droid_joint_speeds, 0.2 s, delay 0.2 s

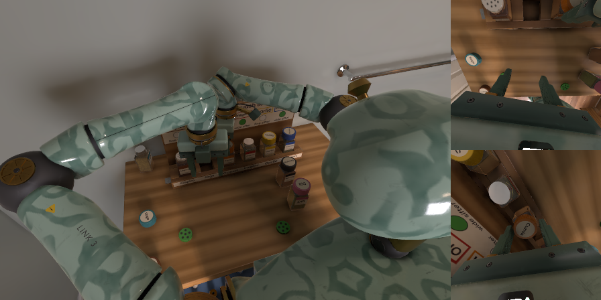R joints 113 -9 -92 48 -118 115 -51, 584 60 110, -1 0 -100, -94 35 1, 53. L joints 128 40 -96 114 146 -111 94, 453 153 157, 1 -1 -100, -25 -97 1, 58. Torso joints 219. Base. Camera 60 209 609, 70 -19 -69, -28 -96 -2

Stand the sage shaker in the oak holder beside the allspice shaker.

[0.02, 0.00, 0.00, 0.02, 0.00, 0.01, 0.01, 0.52, -0.17, 0.07, 0.04, -0.68, -0.12, -0.20, -0.62, 0.47, 0.000, 0.000, 0.000, 0.00]
